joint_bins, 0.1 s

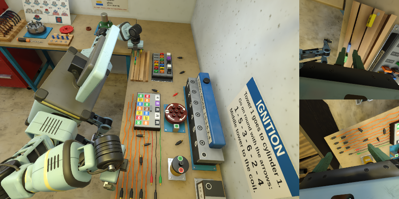R joints 21 133 39 91 133 -104 27, 440 -373 269, 0 0 -100, 0 100 0, 110. L joints -35 77 97 123 101 -114 -59, 311 507 67, 1 0 -100, 99 16 1, 23. Torso joints 270. Base. Camera 543 -495 912, -5 58 -81, 98 17 6

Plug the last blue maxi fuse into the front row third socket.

128 128 128 128 128 128 128 255 128 128 128 128 128 128 128 52 128 128 128 128
